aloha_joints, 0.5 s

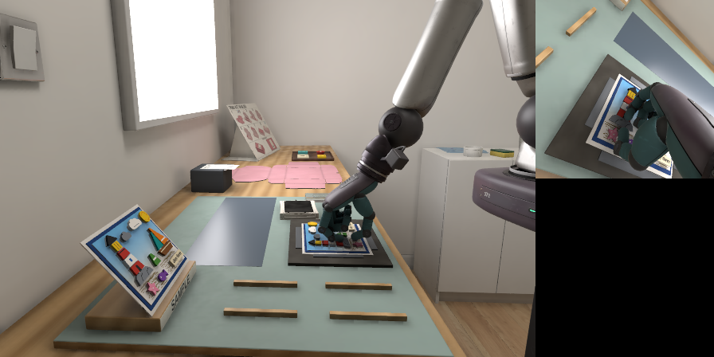R joints 8 26 3 130 51 -9 -41, 441 -38 845, -12 4 -99, 95 -30 -12, 4, tips 17 33 106, 18 60 107, 7 43 74, -10 41 66, -21 39 59. Torso joints 655. Base. Camera 703 597 1123, -16 -96 -22, -99 17 -2
[0.132, 0.453, 0.047, 2.276, 0.893, -0.162, -0.707, 0.04, 0.017, 0.033, 0.106, 0.018, 0.060, 0.107, 0.007, 0.043, 0.074, -0.010, 0.041, 0.066, -0.021, 0.039, 0.059, 0.655, 0.000, 0.000, 0.000]

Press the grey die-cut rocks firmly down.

[0.150, 0.434, 0.075, 2.318, 0.871, -0.179, -0.684, 0.05, 0.017, 0.033, 0.106, 0.018, 0.061, 0.108, 0.007, 0.043, 0.074, -0.010, 0.041, 0.066, -0.021, 0.039, 0.059, 0.655, 0.000, 0.000, 0.000]
